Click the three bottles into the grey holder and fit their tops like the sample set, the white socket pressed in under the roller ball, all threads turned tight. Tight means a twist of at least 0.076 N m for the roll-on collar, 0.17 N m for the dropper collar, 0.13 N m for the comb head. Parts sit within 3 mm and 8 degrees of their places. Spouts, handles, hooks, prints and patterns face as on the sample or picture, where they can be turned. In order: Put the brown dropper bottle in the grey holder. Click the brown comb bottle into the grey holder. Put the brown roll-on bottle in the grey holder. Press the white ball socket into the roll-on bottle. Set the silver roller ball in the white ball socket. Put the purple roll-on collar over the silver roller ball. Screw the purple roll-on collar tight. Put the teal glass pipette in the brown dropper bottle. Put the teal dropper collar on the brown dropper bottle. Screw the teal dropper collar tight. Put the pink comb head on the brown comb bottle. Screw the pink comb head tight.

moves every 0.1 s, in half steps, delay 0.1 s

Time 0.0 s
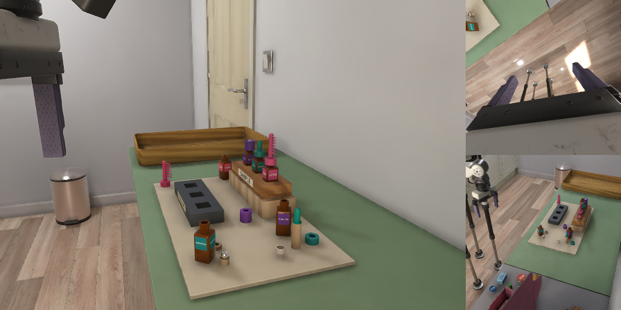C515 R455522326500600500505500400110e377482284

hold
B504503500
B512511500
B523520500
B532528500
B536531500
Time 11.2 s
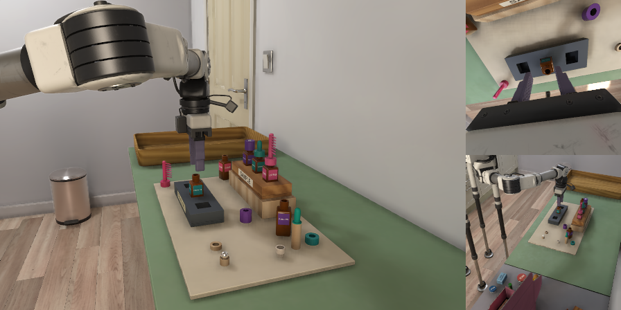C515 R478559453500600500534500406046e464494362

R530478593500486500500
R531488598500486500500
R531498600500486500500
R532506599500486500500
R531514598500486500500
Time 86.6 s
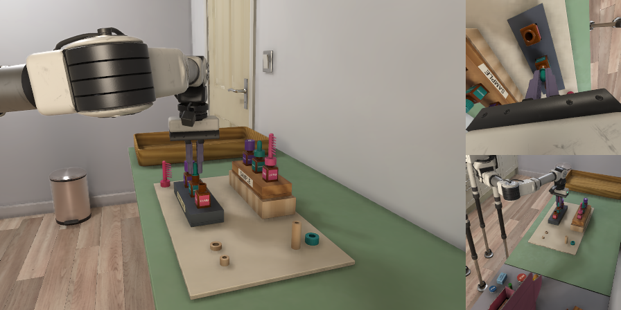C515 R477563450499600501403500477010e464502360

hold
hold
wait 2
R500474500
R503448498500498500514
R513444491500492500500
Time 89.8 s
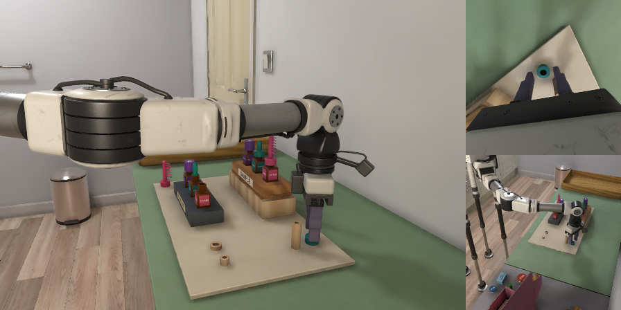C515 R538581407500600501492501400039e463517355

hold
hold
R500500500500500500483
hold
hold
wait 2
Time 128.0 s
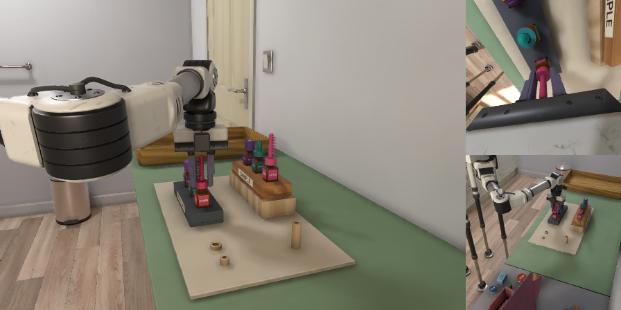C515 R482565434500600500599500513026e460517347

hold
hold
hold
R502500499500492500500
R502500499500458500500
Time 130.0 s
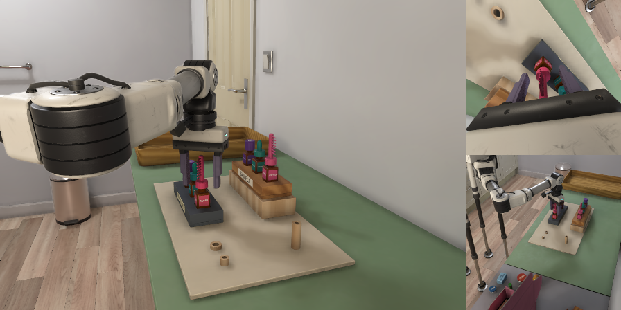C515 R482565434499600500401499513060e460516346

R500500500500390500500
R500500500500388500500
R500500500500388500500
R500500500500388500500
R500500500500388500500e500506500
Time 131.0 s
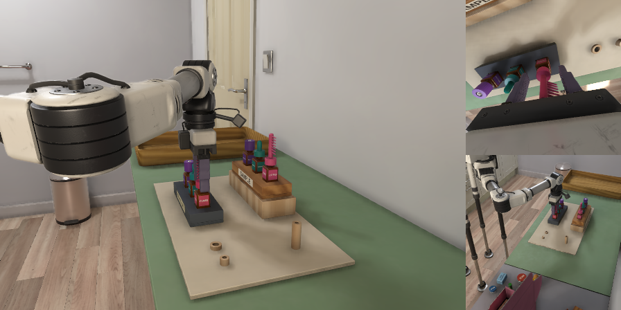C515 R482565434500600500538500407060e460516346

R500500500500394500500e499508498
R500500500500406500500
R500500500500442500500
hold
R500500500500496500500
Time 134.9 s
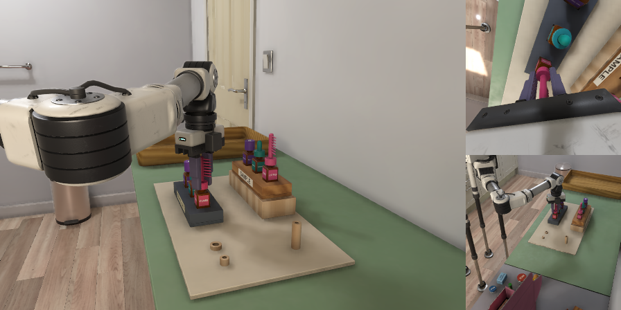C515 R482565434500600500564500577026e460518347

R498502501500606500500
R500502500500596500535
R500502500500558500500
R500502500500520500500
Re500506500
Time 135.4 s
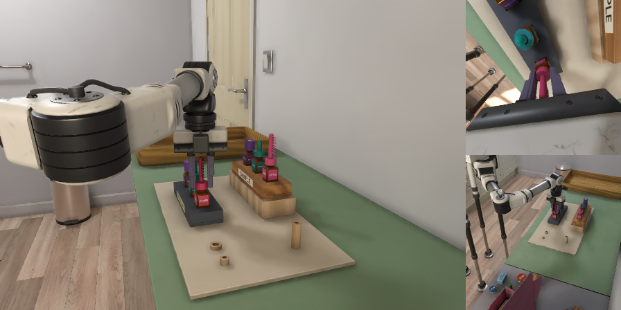C515 R482566434500600501599500511027e460518346

R500500500
hold
R500498500500492500500
R500500500500456500500
R500500500500416500500
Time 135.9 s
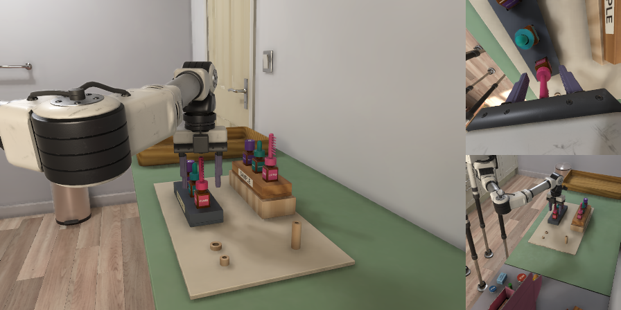C515 R482566434500600501598500517061e460518346

R500500500500396500500
R500500500500392500500e500500500
R500500500500390500500
R500500500500388500500
R500500500500388500500
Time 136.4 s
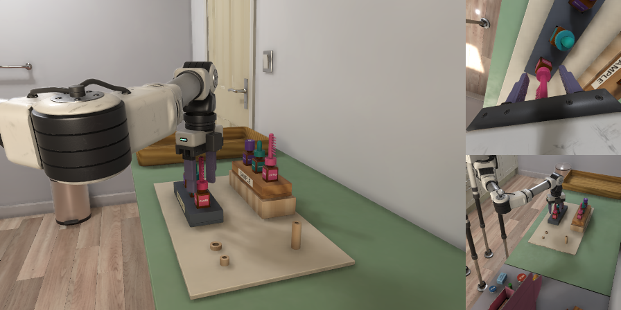C515 R482566434499600500541500591061e460518346

R500500500502388499500e499502498
R500500500502388499500
R500500500500388500500
R500500500500388500500e500502500
R500500500500390500500
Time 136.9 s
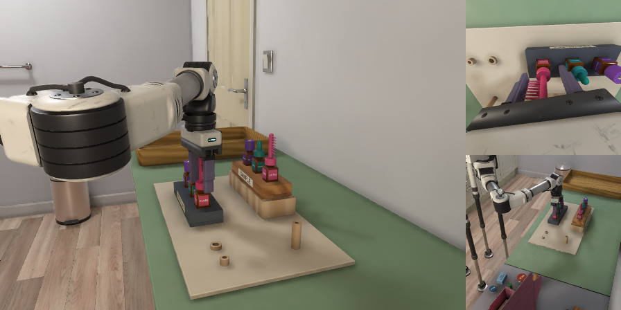C515 R482566434499600500441499581061e460517346

R500500500500390500500
R500500500500388500482
R500500500500390500500
R500500500500400500500e500504500
R500500500500438500500
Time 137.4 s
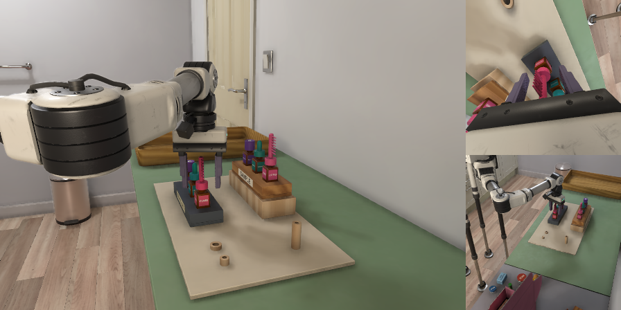C515 R482566434499600500400499491061e460516346

hold
hold
R500500500500500500479
hold
hold
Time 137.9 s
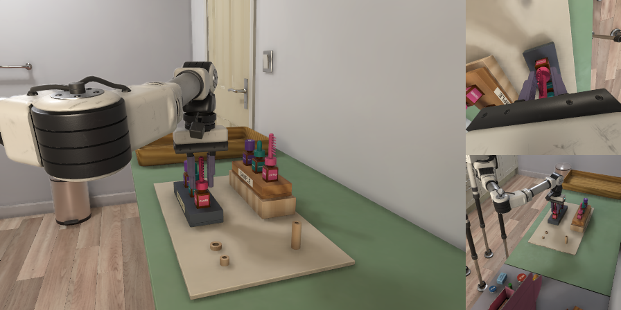C515 R482566434500600500404500473026e460517346

hold
hold
R500500500500500500495
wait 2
R500500500500544500500
R500500500500590500500
R500500500500608500500
R500502500500610500500e499508498
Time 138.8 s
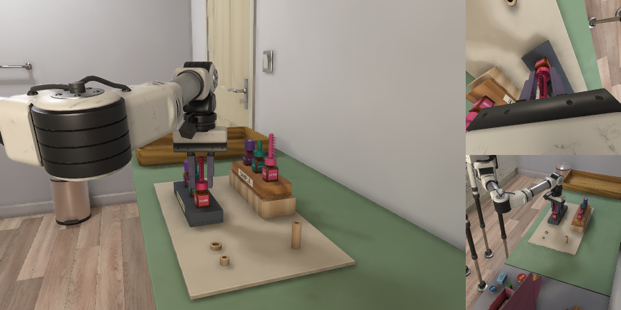C515 R482566434499600500400499506026e460517346

R500502500500610500500
R500502500500610500500
R500502500500612500500
R500502500500612500500
R498502501500612500500
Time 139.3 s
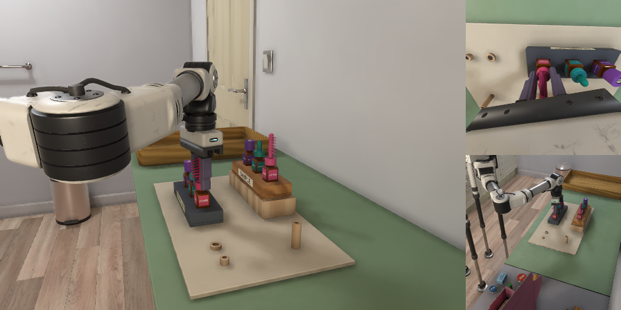C515 R482566434499600501454499589026e460517346

R498502501500612500500e500506500
R500502500500612500500
R500502500500610500500
R500502500500610500500e501506504
R498502501500612500500
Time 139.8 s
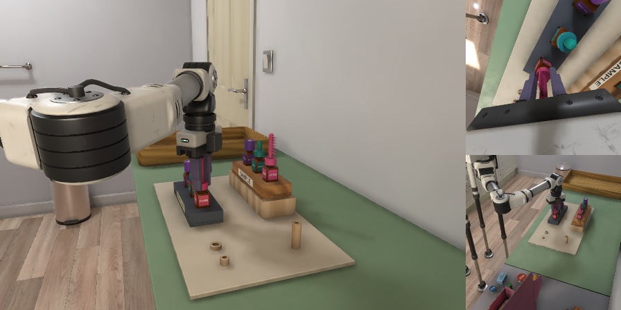C515 R482566434500600501554499584026e460518346

R498502501500610500500
R500502500501600502535
R500502500501562502500
R498500501500522500500
hold
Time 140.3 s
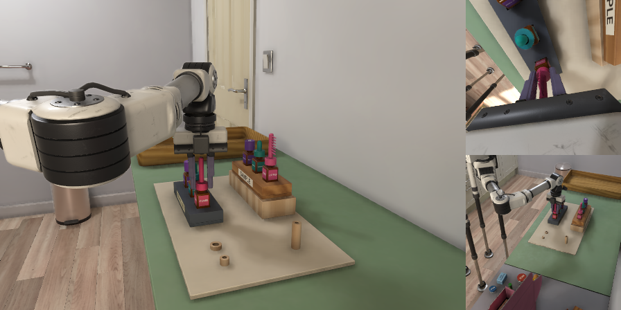C515 R482566434500600501599500512029e459519346

R500500500
hold
R502500499500492500500
R500500500500456500500
R500500500500416500500e500504500
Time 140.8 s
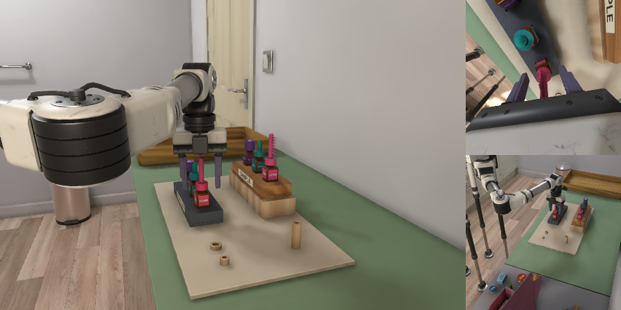C515 R482566434500600501599500513061e460518346

R500500500500396500500
R500500500500392500500
R500498500500390500500
R500500500500388500500
R500500500500388500500e500502500
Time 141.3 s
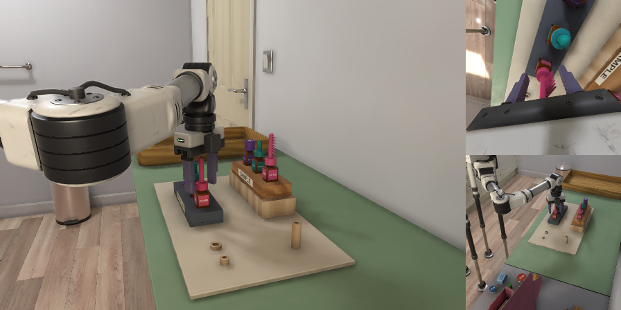C515 R482566434500600501550500586061e460518346

R500500500500388500500
R500500500500388500500
R500500500500388500500
R500500500500388500500
R500500500500388500500e500502500
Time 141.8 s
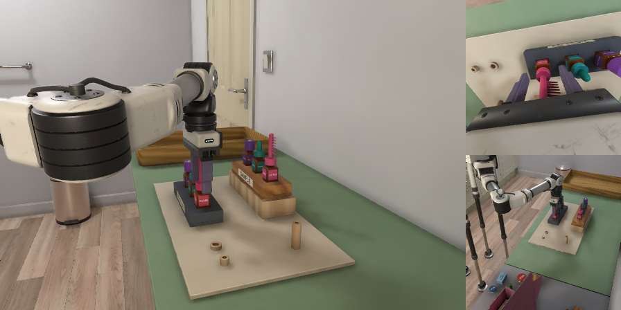C515 R482566434499600500450499587061e460517346

R500500500502390499500
R500500500502390499482
R500500500500392500500
R500500500500400500500
R500500500500438500500e500504500
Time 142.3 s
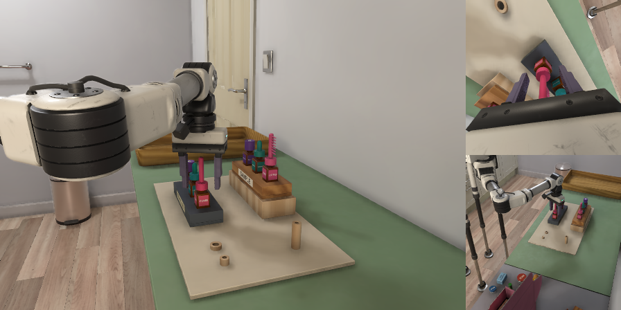C515 R482566434500600500400500502061e460516346

R500500500500478500500
hold
R500500500500500500479
hold
hold
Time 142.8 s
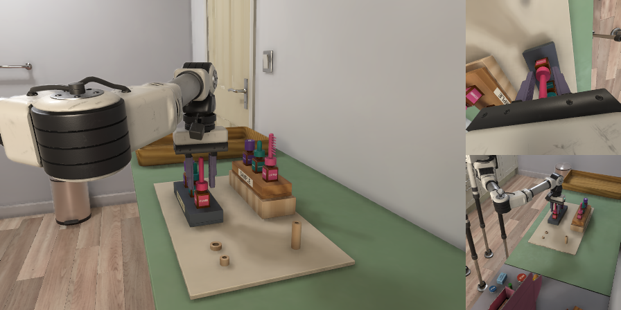C515 R482566434500600500404500474028e460517346

hold
hold
R500500500500500500495
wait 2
R500500500500532500500
R500500500500566500500
R500500500500588500500
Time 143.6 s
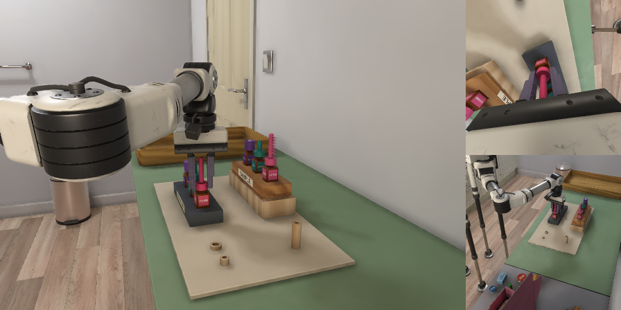C515 R482566434499600500401500490026e460517346

R500502500500602500500
R500502500500610500500e499510498
R500502500500612500500
R500502500500612500500
R500504500500612500500
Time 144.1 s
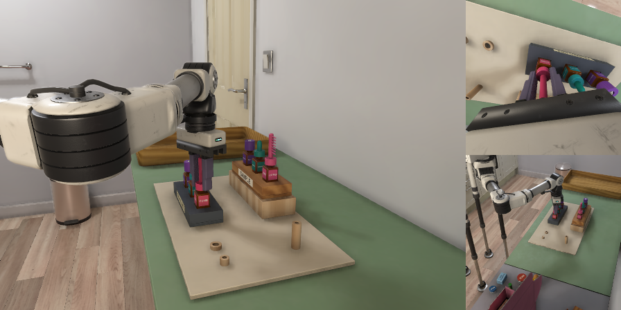C515 R482566434500600501436499577026e460518346

R500504500500612500500
R500504500500612500500
R500504500500610500500e499512498
R500506500500610500500
R500506500501612502500
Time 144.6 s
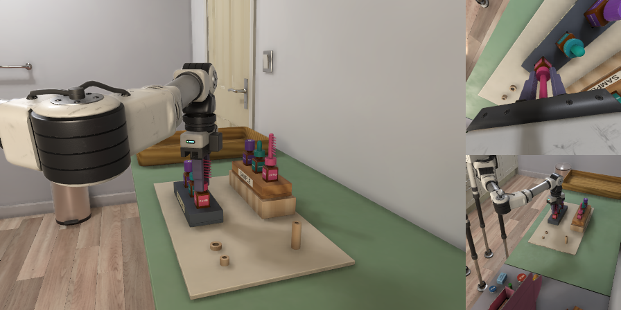C515 R482566434500600501534499594026e460518346

R500506500501610502500
R498506501500596500500
R498506501500578500500
R500506500501546502500
R500506500
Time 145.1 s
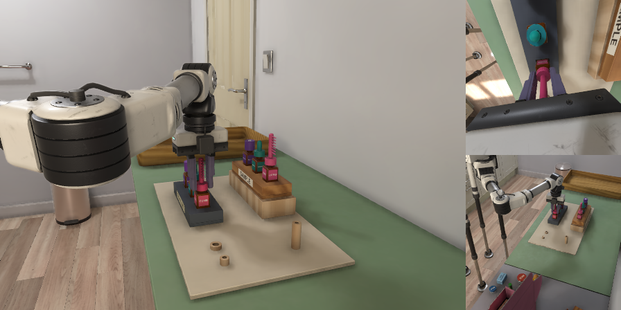C515 R482566434500600501593500537026e460519346

hold
hold
R500506500498504501512
hold
R500506500500502500500
hold
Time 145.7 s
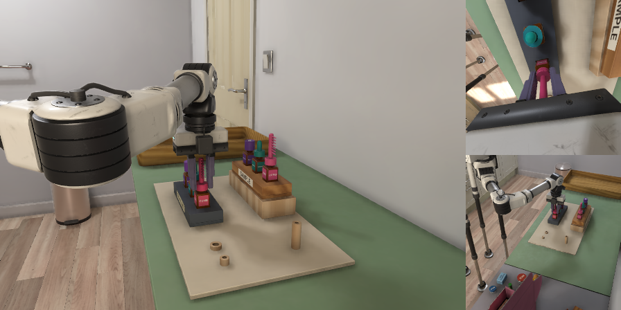C515 R482566434500600500594500534026e460519347

hold
hold
R499482498
R500456500
R502428499
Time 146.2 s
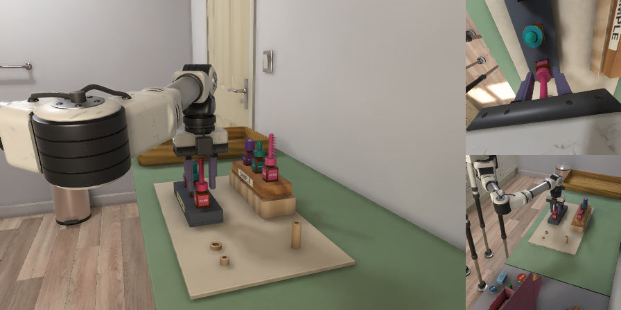C515 R482566434500600501594500533038e460518346

R500404500
R496398498e489378495
R491410497e481362496
R478426493e476404490
R460444488e480452485
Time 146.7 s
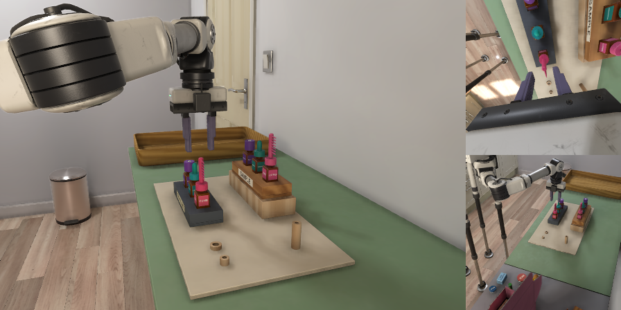C515 R481542433500600500594500533038e458495346

R457464486e482474481
R462482487
R474494491
R489500495
hold
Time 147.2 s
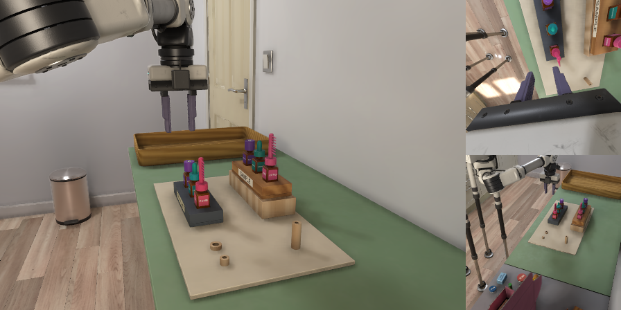C515 R472534430500600501594500533038e453488342

hold
hold
hold
hold
hold
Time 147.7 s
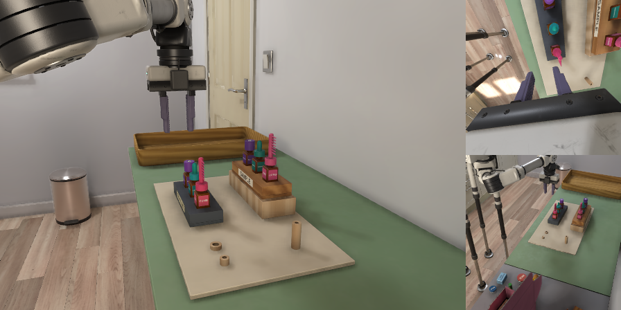C515 R471534430500600501594500533038e453488342

hold
hold
hold
hold
hold
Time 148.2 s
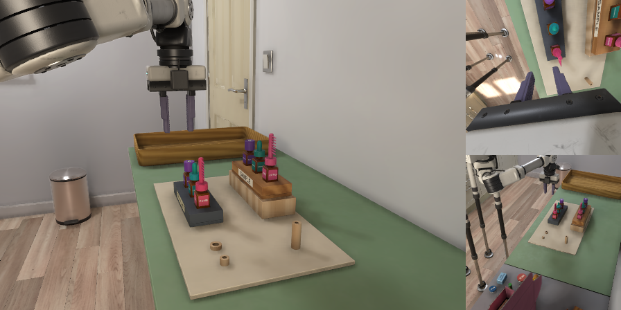C515 R471534430500600501594500533038e453488342

done
